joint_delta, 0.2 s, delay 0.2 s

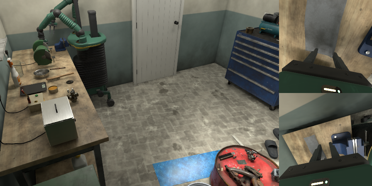R joints -3 -14 2 134 3 44 -89, 376 -163 817, 27 6 -96, -96 -2 -27, 30. L joints -17 37 6 96 -12 48 128, 502 49 666, 3 9 -100, -99 -14 -4, 61. Torso joints 663. Base. Camera 348 2728 1621, -32 -77 -55, -92 39 0

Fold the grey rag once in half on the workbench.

R500500500500500500500500 L530562508382525563476528 B500500500
